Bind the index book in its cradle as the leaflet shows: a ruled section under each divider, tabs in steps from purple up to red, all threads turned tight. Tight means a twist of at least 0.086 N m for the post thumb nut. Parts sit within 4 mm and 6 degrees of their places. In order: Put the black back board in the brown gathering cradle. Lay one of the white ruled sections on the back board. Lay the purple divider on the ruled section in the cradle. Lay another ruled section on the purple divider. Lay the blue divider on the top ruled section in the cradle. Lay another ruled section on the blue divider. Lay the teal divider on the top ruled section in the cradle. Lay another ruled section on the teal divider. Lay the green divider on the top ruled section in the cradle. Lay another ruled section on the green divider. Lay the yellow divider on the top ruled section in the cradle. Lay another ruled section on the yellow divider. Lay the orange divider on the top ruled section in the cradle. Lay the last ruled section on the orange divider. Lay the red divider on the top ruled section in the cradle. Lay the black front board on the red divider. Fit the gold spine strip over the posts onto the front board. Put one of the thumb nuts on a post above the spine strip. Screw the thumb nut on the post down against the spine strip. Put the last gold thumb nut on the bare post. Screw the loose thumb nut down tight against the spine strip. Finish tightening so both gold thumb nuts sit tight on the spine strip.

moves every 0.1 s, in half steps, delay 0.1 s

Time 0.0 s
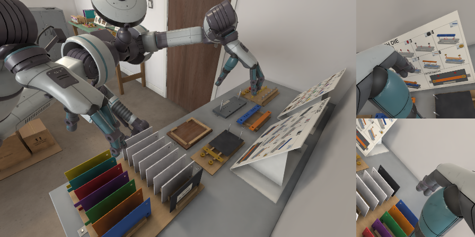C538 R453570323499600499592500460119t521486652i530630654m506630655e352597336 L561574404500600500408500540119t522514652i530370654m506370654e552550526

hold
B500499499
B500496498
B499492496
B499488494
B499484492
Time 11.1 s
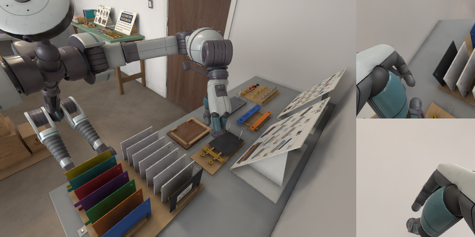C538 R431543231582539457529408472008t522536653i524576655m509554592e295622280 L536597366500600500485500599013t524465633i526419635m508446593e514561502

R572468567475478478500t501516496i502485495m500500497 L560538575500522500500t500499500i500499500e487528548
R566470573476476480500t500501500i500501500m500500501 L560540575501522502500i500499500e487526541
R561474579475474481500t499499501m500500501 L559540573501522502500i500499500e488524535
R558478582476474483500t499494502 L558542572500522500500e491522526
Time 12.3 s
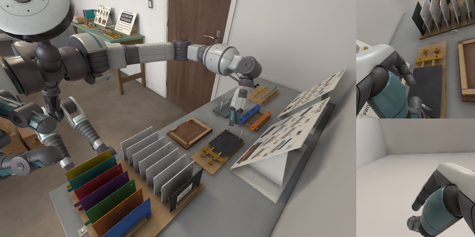C538 R466533288600500502499405531004t521540653i524576655m509554593e313610271 L570622408500600499529501596012t524465633i526419635m508446593e509574516

R522522597474470498500 L507506510
R519526597476470500500
R515532594475470503500 L501500502
R513536594473468504500
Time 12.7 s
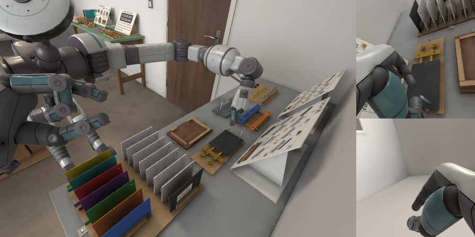C538 R470539310597501523490412547004t521540653i524576655m509554593e317599267 L571623410500600500530500595012t524465633i526419635m508446593e509575516

R509540592473468504500 L500500500
R506546591473470507500
R501552588471470508500
R497556586471468508500
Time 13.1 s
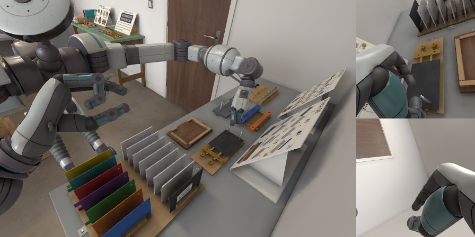C538 R471549331590511542480423561004t521540653i524576655m509554593e325591265 L571623410500600500530500595012t524465633i526419635m508446593e509575516

R493562581471468511500
R491566575469470512500
R488570570468470513500e542450497
R485574565466468514500e542448497
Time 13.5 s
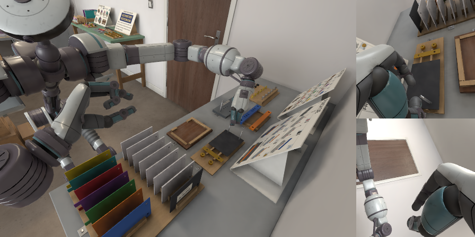C538 R469564348577527557470436571004t521540653i524576655m509554593e333583264 L571623410500600500530500595012t524465633i526419635m508446593e509575516

R480576555464470515500
R476582549463470517500
R474584540461470518500
R471586532461472520500
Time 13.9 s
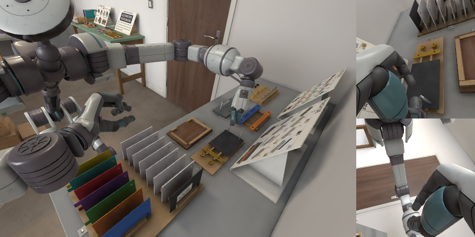C538 R463583360560551562460453578004t521540653i524576655m509554593e342575264 L571623410500600500530500595012t524465633i526419635m508446593e509575516

R469584522459474522500e543448506
R469580515459474519500e549444510
R471570508464478518500
R478558503470482516500
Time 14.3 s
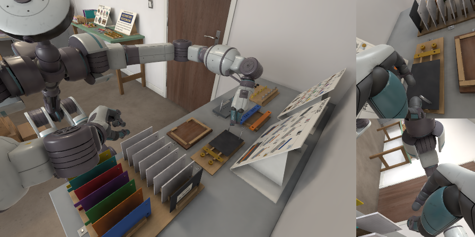C538 R456602363541574553450469581004t521540653i524576655m509554593e351565266 L571623410500600500530500595012t524465633i526419635m508446593e509575516

R484542502476488512500
R488528501484492509500
R493514500
hold
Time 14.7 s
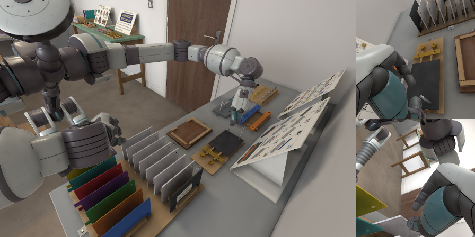C538 R453609363532582547447475581004t521540653i524576655m509554593e355562267 L571623410500600500530500595012t524465633i526419635m508446593e509575516

hold
hold
L502508499
L500516497
L500526497
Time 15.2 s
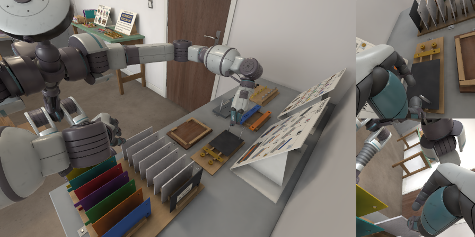C538 R453609363532582546447475581004t521540653i524576655m509554593e355562267 L571624409500600500530500595012t524465633i526419635m508446593e509575516

L500532497
L502534499
L502532499
L500524500
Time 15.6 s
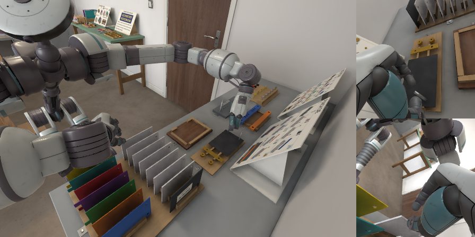C538 R453609363532582546447475581004t521540653i524576655m509554593e355562267 L571630409500600500530500595012t524465633i526419635m508446593e509577516

L500516500e500496500
L500506500
hold
hold
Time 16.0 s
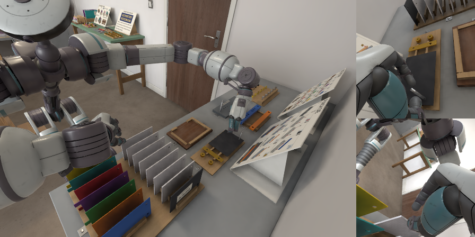C538 R453609363532582546447475581004t521540653i524576655m509554593e355562267 L571633409500600500530500595012t524465633i526419635m508446593e509577516

L500500500t500497500i500503500
Lt500495500i500505500
hold
Li501505500
Li501505500
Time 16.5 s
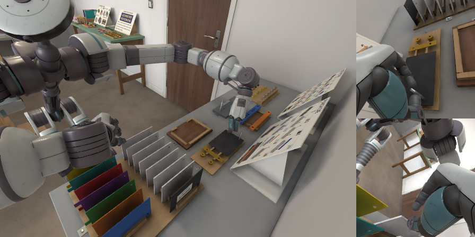C538 R453609363532582546447475581004t521540653i524576655m509554593e355562267 L571633409500600500530500595005t524460634i526423635m508446592e509577516

Lt500498500i501505500
Lt500497500i500505500
Lt500496500i500505500
Lt500496499i500505500
